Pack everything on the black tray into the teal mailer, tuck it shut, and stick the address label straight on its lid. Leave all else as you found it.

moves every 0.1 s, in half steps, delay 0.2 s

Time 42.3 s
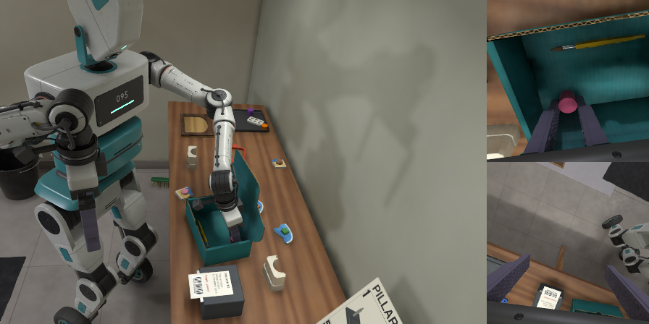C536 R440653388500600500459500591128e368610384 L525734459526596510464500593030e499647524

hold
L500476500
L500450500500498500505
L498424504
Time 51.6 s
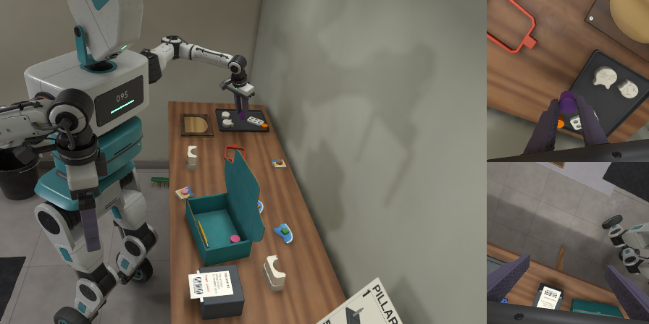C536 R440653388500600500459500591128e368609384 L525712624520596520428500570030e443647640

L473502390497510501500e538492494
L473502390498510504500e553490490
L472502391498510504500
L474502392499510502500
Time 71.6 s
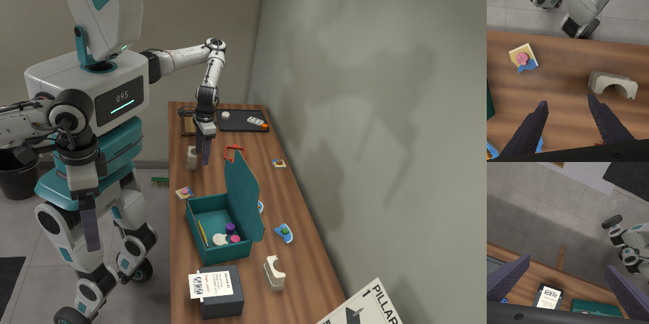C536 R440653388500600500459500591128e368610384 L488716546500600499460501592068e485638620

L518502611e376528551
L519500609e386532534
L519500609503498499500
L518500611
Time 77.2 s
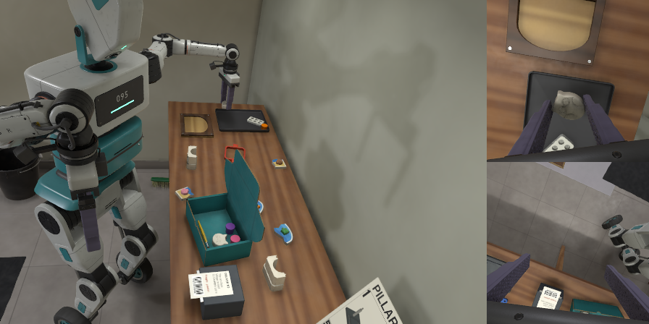C536 R440653388500600500459500591128e368609384 L506716651500600501455499589054e431647640

L488502390e494504499
L486502389497502501500e498506499
L486502389e509502500
L486500389497502501500e517498501
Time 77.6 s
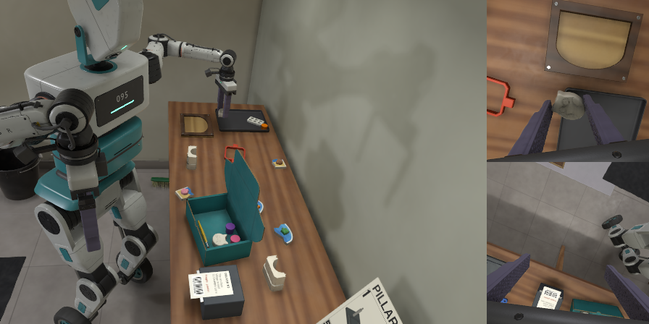C536 R440653388500600500459500591128e368610384 L503716630500600501455499589054e428648640

L486502389e526500501
L487502392497502501500e538498500
L487500392e547494500
L485500391497502501500e559492497
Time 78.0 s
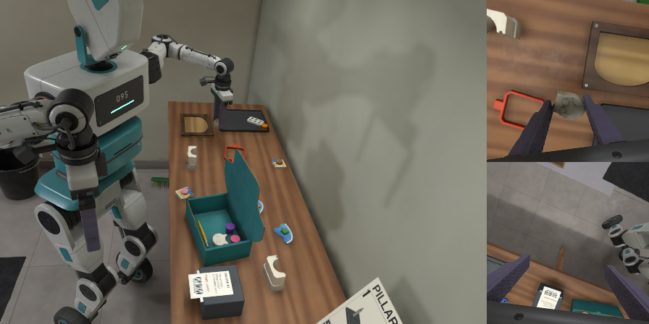C536 R440653388500600500459500591128e368609384 L500716606500600501456499590054e432648640

L488500390e571488494
L487500392498502499500e584484487
L487500392500502500500e599482479
L487500392499502502500
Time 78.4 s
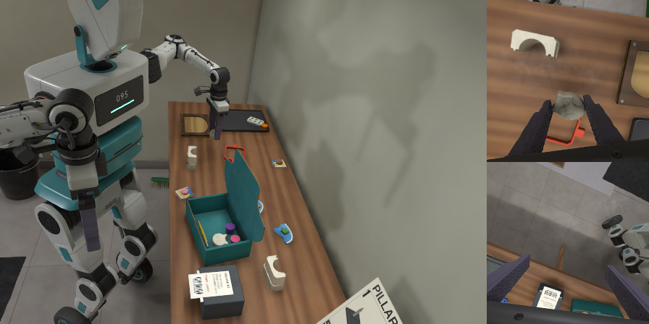C536 R440653388500600500459500591128e368609384 L496716580500600501458499591054e450645639

L487500392497502501500
L487500392
L487500392497502501500
L487500392
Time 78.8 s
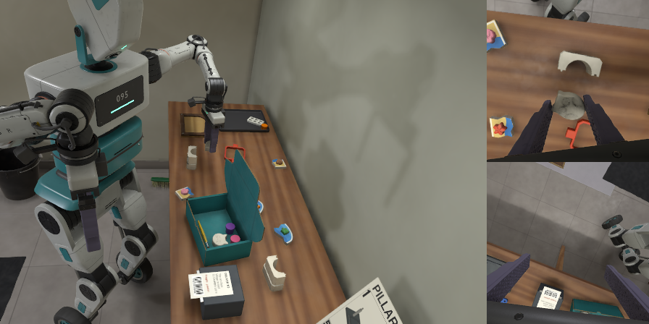C536 R440653388500600500459500591128e368609384 L493716557500600501459499591054e475639628

L490500391498502499500e600472402
L496498392498502499500
L501498392
L505500392497502501500
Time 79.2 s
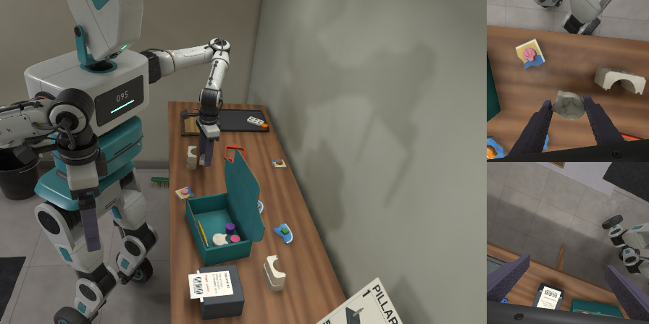C536 R440653388500600500459500591128e368609384 L491716536500600501461499592054e493635612

L511500392
L518500393498502499500e535492395
L526498395498502499500
L532498396
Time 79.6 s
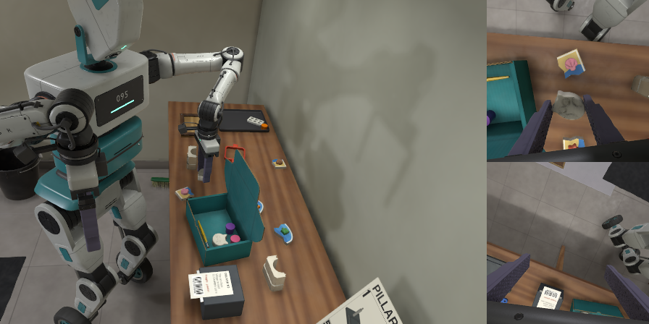C536 R440653388500600500459500591128e368609384 L493716510500600501462499592054e508632581

L535500399498502499500
L538500403
L536500411498502499500
L528500431
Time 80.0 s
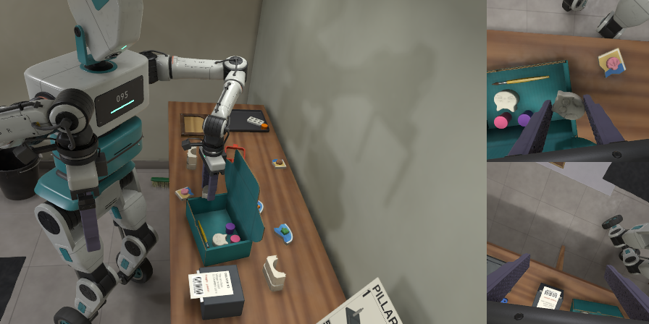C536 R440653388500600500459500591128e368609384 L500716487500600501463499593054e510633560

L520500454
L510500478
hold
L502500501
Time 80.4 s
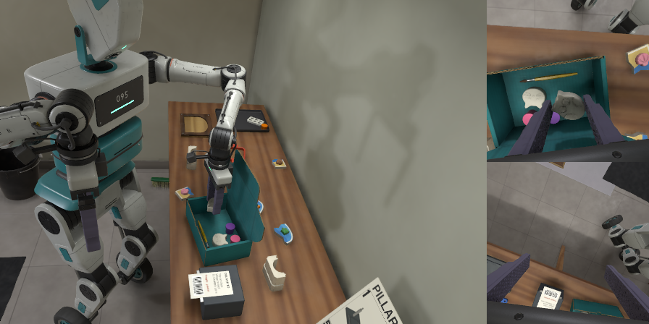C536 R440653388500600500459500591128e368609384 L504716476500600500463500593054e509635550

hold
L500502500
L500518500e499502493
L500538500
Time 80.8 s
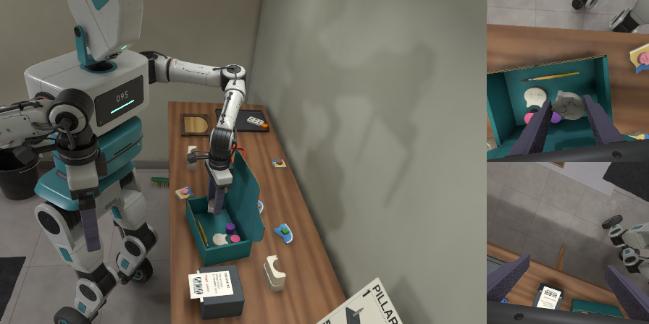C536 R440653388500600500459500591128e368609384 L504716476500600500463500593054e509635550

L502558501
L502570501
L502566501
L500552500
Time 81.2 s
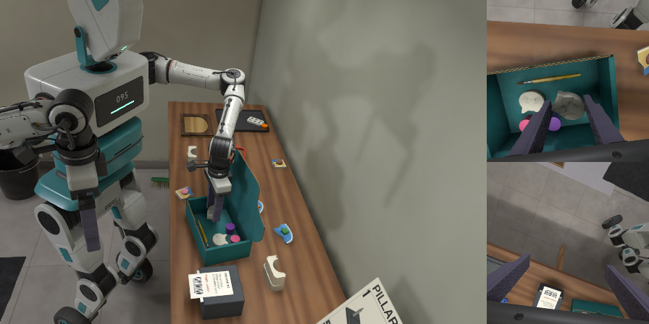C536 R440653388500600500459500591128e368610384 L504728476500600500463500593054e509640548

L500538500
L499528502500500500510
L500514500
hold
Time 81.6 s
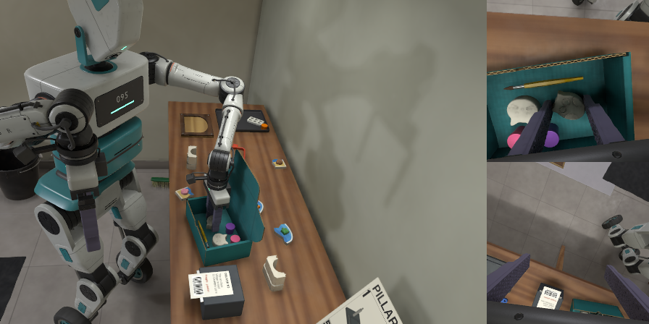C536 R440653388500600500459500591128e368610384 L504736476500600500463500593054e509645548

hold
hold
L500500500
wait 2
L500480500e501482498
L500454500
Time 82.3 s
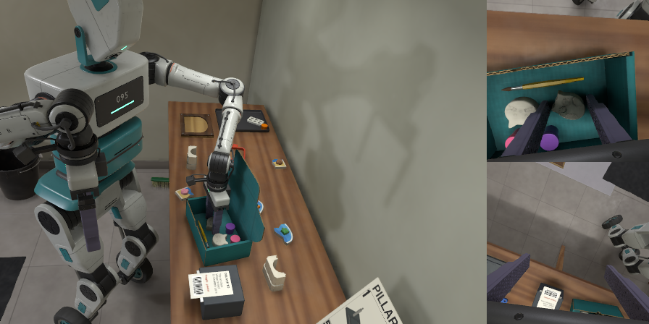C536 R440653388500600500459500591128e368610384 L504738476500600500463500593064e509646547

L500426500
L497414505500500500496
L490426531501502498500
L478450560e505462555
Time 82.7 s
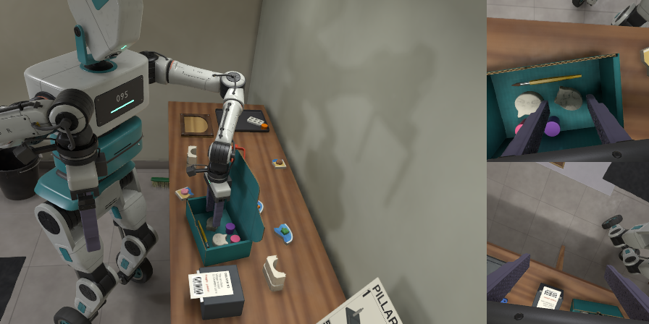C536 R440653388500600500459500591128e368609384 L504726476500600500463500593064e509641548

L469476583502500496500
L465494596504500497496
L465500601504502497500
L471500603504502497496
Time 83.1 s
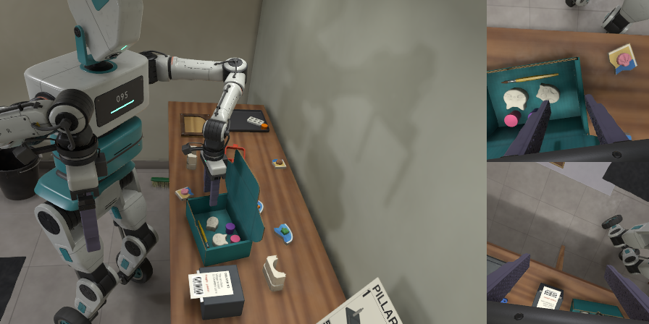C536 R439653388500600500459500591128e368610384 L498717493503600500464501593056e510632565

L480502606504502497500
L491502607504502497496e475494599
L505500606504500495500
L514500606504500495500
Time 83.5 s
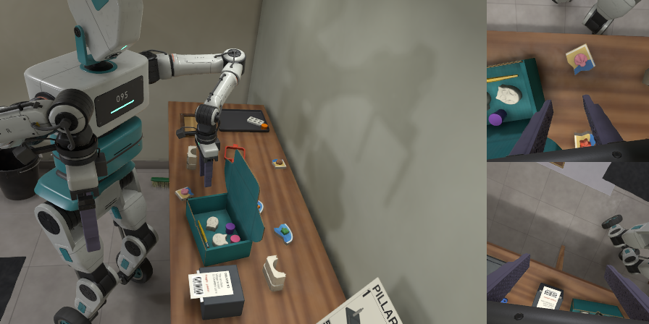C536 R440653388500600500459500591128e368610384 L494717513506600501466501594048e508632580

L526500603502502496500
L536500601502502496500
L544500598504502495500
L549500597504502495500
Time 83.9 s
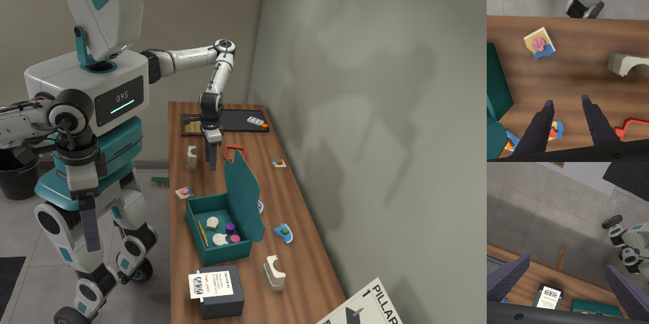C536 R440653388500600500459500591128e368610384 L498716536509600502467501594048e498633605

L550500595504500495500
L549500597503500495500
L549500597503502495500
L550500595503502495500
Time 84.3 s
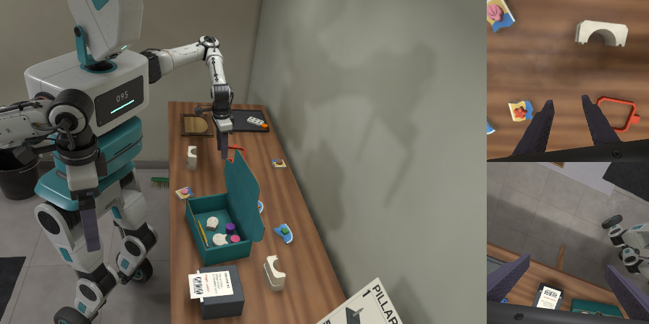C536 R440653388500600500459500591128e368610384 L509716557512599504468500595048e481638624

L550500595
L550500595504500495500e445518522
L550500595504502495500
L550498595503502495500
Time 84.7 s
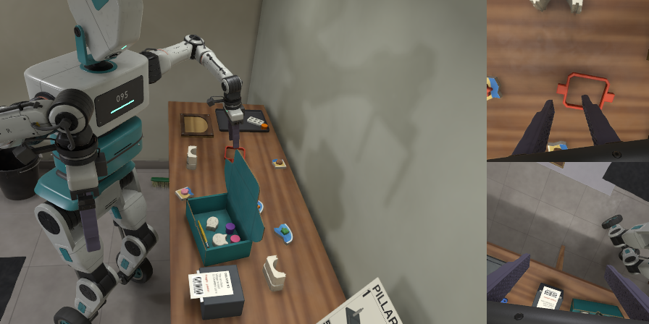C536 R440653388500600500459500591128e368610384 L520716578515599504468501595048e466642633

L549500597503502495500
L550500595503502495500
L550500595503500495500e485508504
L550498595503500495500e493510501
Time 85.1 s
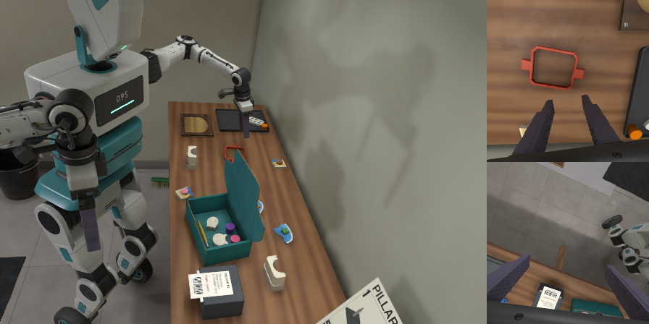C536 R439653388500600500459500591128e368610384 L532716601519598505470500595048e456644637

L550498595503502495500
L550500595503502495500
L550500595504502495500
L549500592504500495500
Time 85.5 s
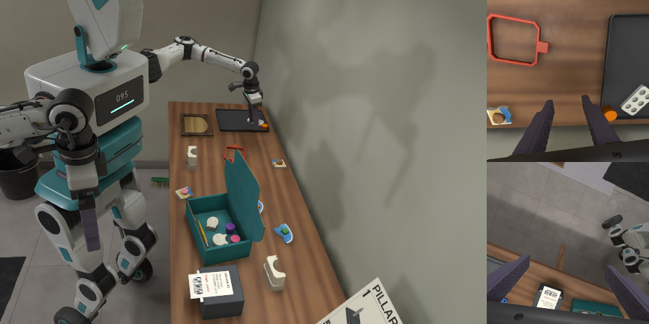C536 R440653388500600500459500591128e368609384 L542716619522597506471501596048e455645637

L548500589503500495500
L544504583503502495500
L532514559503502495500
L519520534
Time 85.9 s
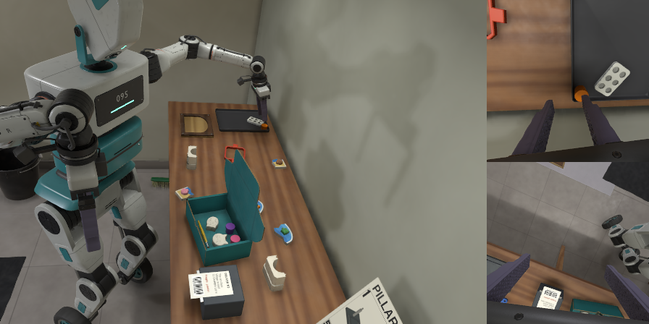C536 R440653388500600500459500591128e368609384 L554717642525597507472500596048e462643635

L509514513
hold
hold
L500500500
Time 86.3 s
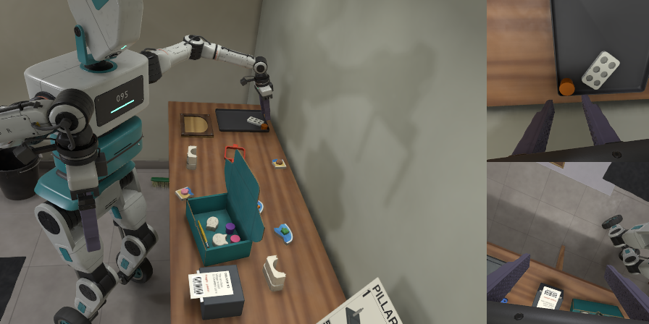C536 R440653388500600500459500591128e368609384 L556719646526596507472500596048e465642634

L500504500
L500516500
L500528500
L500534500
